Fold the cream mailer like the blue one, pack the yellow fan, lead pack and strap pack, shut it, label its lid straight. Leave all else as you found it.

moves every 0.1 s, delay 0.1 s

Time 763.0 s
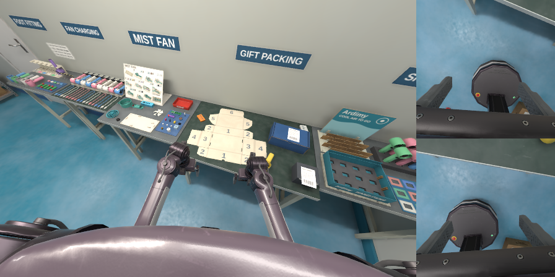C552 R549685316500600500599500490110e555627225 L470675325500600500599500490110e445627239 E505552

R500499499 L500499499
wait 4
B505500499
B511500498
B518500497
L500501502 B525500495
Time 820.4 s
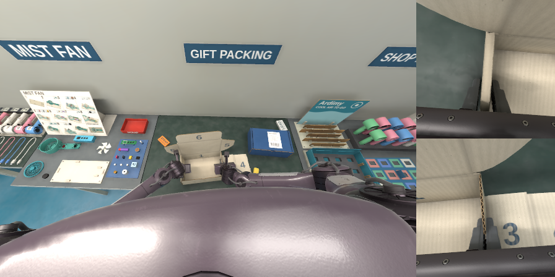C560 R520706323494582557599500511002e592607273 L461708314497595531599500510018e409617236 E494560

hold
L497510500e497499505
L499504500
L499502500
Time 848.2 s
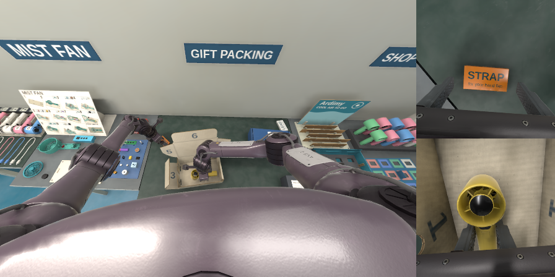C560 R493708304500600501489500599031e558602296 L423704361515598516572501431104e419598284 E494560

R504496502500490500500 L498472492
R504497502500486500500 L494463484500497497500
R504498501500484500500 L492462478499495493500
R504498502500483500500 L491471473498492490500
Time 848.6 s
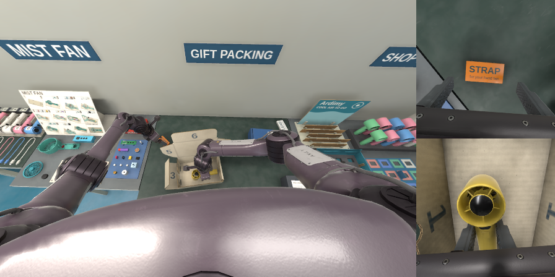C560 R493707305500600500476500597031e559600297 L422694358516597516573500432104e408600274 E494560

R504499502500483500500 L492482471498490487500
R504499502500483500500 L493489470498489485500
R504499502500483500500 L494492470497489485500
R504499502500483500500 L495493470497488486500
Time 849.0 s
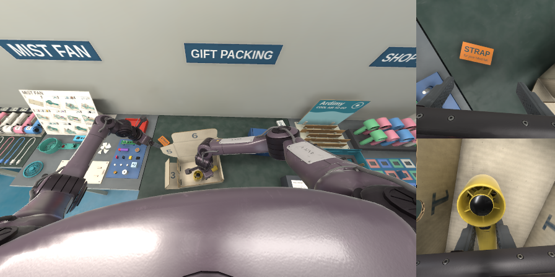C560 R495706306501600500451500587031e559597300 L418685346530594517581484443104e398602262 E494560

R503499502500483501500 L497494470498488486500
R504500501500484500500 L498496469498489486500
R504502501500487500500 L499497468498489486500
R502504501500493500500 L501498468498489486500
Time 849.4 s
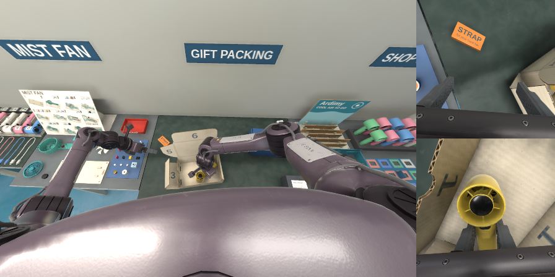C560 R496707308500600500431500572031e558595301 L415683333546586520584465459104e393604248 E494560

R501505500 L502500469498489486500
L505501470497489486500
L507502472497489486500
L510504475498489486500e501502477
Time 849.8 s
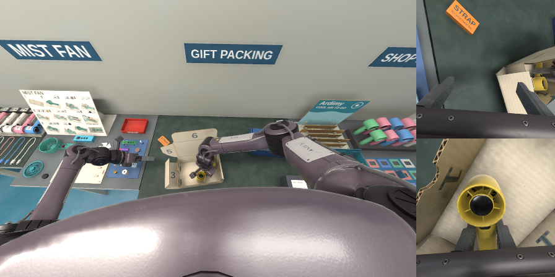C560 R496708309500600500426500567031e557595302 L416683320560576527580446475104e392605235 E494560

L514505478498489487500e503502478
L518506481498489487500
L522507484498489486500
L524508487498489486500
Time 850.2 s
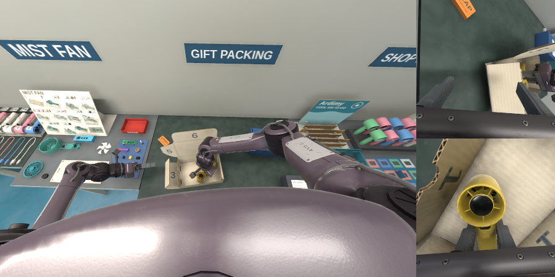C560 R497708309501600500426500567031e557595302 L421685311569563535570429490104e395607224 E494560

L527509489498489487500
L531509491498490488500
L533508493498492490500
L532506498499495494500
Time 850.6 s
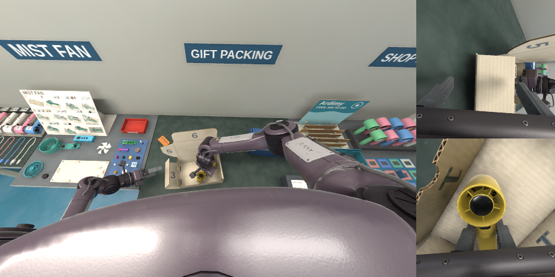C560 R496708309501600500426500567031e557595302 L433689306574550545555416503104e403612218 E494560

L531502501
L528497503500500501500
L525492503500500503500
L522488502500500505500
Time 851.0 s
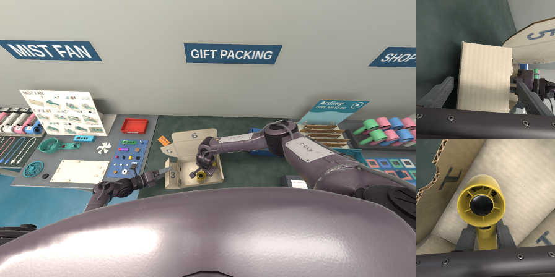C560 R496708309501600500426500567031e557595302 L446691306574547548550414506104e410615214 E494560

L521486501499500506500
L521489502499500506500e516504490
L522493503499500506500e518505494
L522497503499500506500
